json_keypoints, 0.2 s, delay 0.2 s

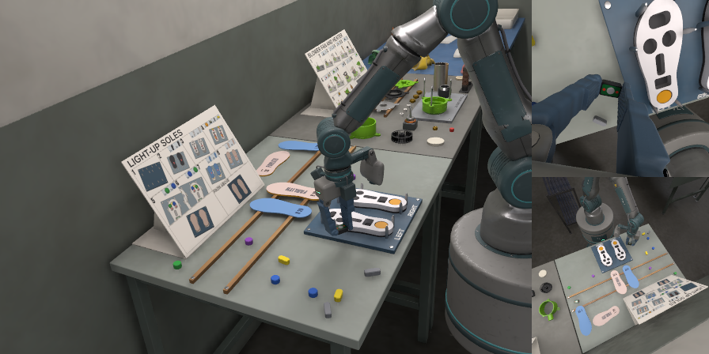R 363 224 870, -4 -10 -99, -36 -93 10, 31. Base. Camera -283 1122 1594, 63 -62 -46, -73 -67 -10
{"arm": {"points": [367.5, 235.8, 989.4, 372.2, 247.6, 867.4, 354.0, 200.5, 872.7]}, "base": [0.0, 0.0, 0.000]}

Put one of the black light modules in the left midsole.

{"arm": {"points": [355.2, 146.5, 982.3, 355.7, 155.6, 860.2, 363.5, 108.5, 866.2]}, "base": [0.1, -0.1, 0.000]}
